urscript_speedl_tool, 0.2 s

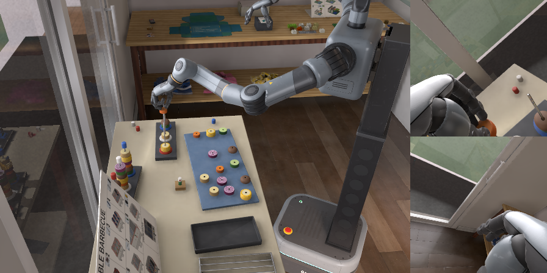R 256 727 1923, 0 100 0, -89 0 46, 96, tips 17 -13 122, 29 106 123, 6 107 125, -18 107 121. L -194 925 1475, -1 100 1, 100 1 -1, 9, tips 17 -34 123, 25 -60 124, 6 -59 123, -13 -40 67. Base. Camera 1121, -1 60 80, 100 1 0

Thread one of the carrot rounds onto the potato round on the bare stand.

speedl(in_tool([0.000, 0.000, 0.000, 0.00, 0.00, 0.00]), a=5) # right
rq_move(0) # right
set_thumb([0.000, 0.000, 0.000]) # right
set_index([0.000, 0.000, 0.000]) # right
set_middle([0.000, 0.000, 0.000]) # right
set_ring([0.000, 0.000, 0.000]) # right
speedl(in_tool([-0.006, 0.004, 0.072, 0.00, 0.25, 0.00]), a=5) # left
rq_move(239) # left
set_thumb([0.000, -0.032, -0.004]) # left
set_index([0.000, 0.015, -0.006]) # left
set_middle([0.000, 0.016, -0.006]) # left
set_ring([0.000, 0.001, -0.012]) # left
set_base([0.000, 0.000, 0.00])
